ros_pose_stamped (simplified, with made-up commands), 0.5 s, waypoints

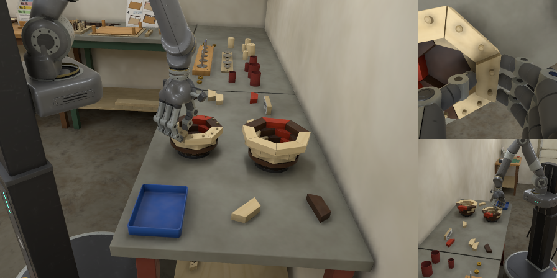R 321 -237 107, -3 0 -100, -99 -11 3, 28, tips 0 -27 175, 30 24 178, 0 24 177, -30 24 178. Base. Camera -254 -986 610, 60 63 -49, 74 -67 3
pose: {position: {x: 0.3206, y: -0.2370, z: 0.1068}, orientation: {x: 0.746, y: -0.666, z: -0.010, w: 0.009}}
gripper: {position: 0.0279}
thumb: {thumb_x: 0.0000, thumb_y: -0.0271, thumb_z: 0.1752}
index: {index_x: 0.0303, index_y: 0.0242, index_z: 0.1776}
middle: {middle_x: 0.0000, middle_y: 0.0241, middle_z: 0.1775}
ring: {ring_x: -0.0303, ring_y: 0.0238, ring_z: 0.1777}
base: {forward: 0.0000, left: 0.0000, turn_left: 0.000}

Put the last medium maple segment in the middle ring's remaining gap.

pose: {position: {x: 0.3204, y: -0.2369, z: 0.0923}, orientation: {x: 0.746, y: -0.666, z: -0.010, w: 0.009}}
gripper: {position: 0.0133}
thumb: {thumb_x: 0.0000, thumb_y: -0.0004, thumb_z: 0.1643}
index: {index_x: 0.0303, index_y: 0.0108, index_z: 0.1733}
middle: {middle_x: 0.0000, middle_y: 0.0112, middle_z: 0.1734}
ring: {ring_x: -0.0303, ring_y: 0.0104, ring_z: 0.1734}
